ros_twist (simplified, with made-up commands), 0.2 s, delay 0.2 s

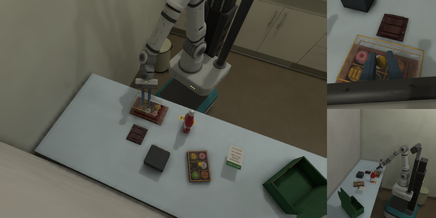R 525 32 792, 60 46 -65, 63 -78 3, 18. Base. Camera 841 390 1618, -37 -28 -88, -65 76 3

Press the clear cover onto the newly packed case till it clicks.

twist: {linear: {x: -0.006, y: 0.007, z: -0.004}, angular: {x: 0.00, y: 0.00, z: 0.00}}
gripper: {position: 0.000}
cmd_vel: {linear: {x: 0.000, y: 0.000}, angular: {z: 0.00}}
